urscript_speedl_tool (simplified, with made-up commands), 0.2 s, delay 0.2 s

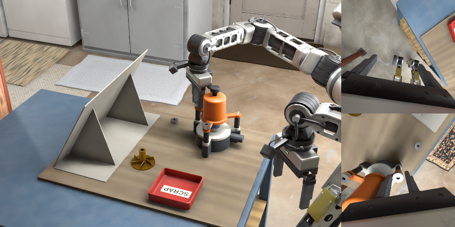R 82 822 1411, 0 100 0, -35 0 94, 36. L 267 730 856, 0 100 0, -31 0 95, 110. Base. Camera 963, -1 52 85, 100 1 0

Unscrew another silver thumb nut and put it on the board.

right: speedl(in_tool([0.000, 0.000, 0.000, 0.00, 0.00, 1.97]), a=5)
right: rq_move(172)
left: speedl(in_tool([0.000, 0.000, 0.000, 0.00, 0.00, 0.00]), a=5)
left: rq_move(0)
set_base([0.000, 0.000, 0.00])
